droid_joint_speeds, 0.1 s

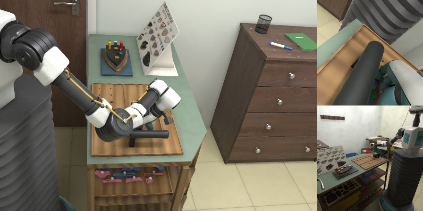R joints 5 46 84 78 -110 -118, 294 -438 5, 0 0 -100, -49 87 0, 5, tips 18 32 106, 18 60 108, 6 44 63, -10 42 57, -22 42 51. Torso joints 405. Base. Camera -674 -759 979, 76 21 -61, 35 -93 13

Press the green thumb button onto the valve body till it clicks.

[-0.02, 0.09, 0.10, 0.12, -0.01, 0.10, 0.98, 0.005, -0.011, 0.003, -0.008, 0.011, 0.003, 0.000, 0.000, 0.000, 0.000, 0.000, 0.000, 0.000, 0.000, 0.000, 0.000, 0.000, 0.000, 0.00]
